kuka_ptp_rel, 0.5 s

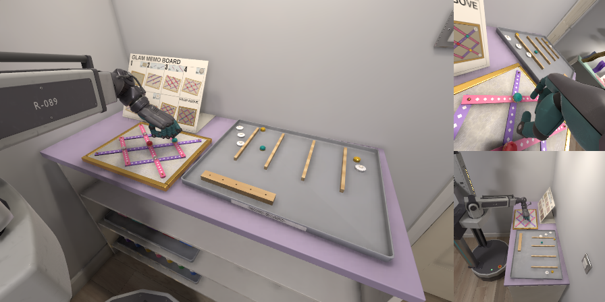R joints -30 78 51 -36 -84 103, 555 165 57, 0 1 -100, 39 -92 -1, 14, tips 17 25 104, 17 70 105, 6 36 87, -8 31 78, -18 32 70. Torso joints 674. Base. Camera 124 -349 458, 69 42 -58, 51 -86 -1

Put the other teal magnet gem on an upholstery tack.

PTP_REL {A1 10.74, A2 1.14, A3 52.1, A4 1.63, A5 -6.29, A6 6.80}
